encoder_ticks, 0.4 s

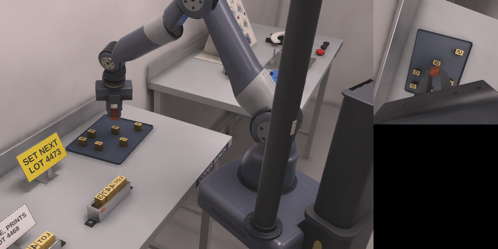R joints -24 43 80 -14 47 62, 563 183 97, 24 -9 -97, -47 -88 -3, 21. Torso joints 544. Base. Camera -456 751 740, 65 -56 -51, -63 -77 4
1771,2542,2957,1884,2584,2750,21,544,0,0,2048

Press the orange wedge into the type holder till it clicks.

1607,2488,3060,1833,2585,3091,10,544,0,0,2048
